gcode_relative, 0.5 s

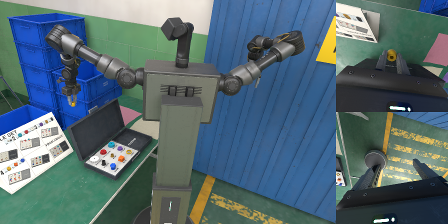R 375 -492 1299, 0 0 -100, -1 -100 0, 110. L 321 657 1121, 4 6 -100, 86 -51 0, 26. Base. Camera -997 122 1845, 87 -6 -50, -3 -100 8

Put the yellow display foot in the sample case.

T2 G91 G1 X-103.5 Y-36.6 Z4.9 A0.1 B-0.1 C-8.9 S1.2
